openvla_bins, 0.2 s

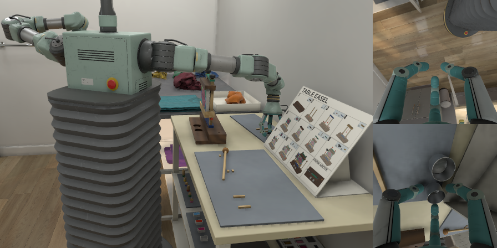R 399 46 1502, -5 100 4, -11 4 -99, 52, tips 0 -34 146, 29 17 147, -29 17 146. L -525 -269 1609, -2 94 33, 44 31 -84, 29, tips 0 22 147, 19 -11 147, -20 -11 147. Base. Camera 571, 2 -94 -33

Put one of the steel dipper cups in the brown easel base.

128 128 128 128 128 128 63 128 135 129 121 124 128 135 124 128 128 128 128 128 128 128 52 128 128 128 128 128 128 128 128 128 128 128 128
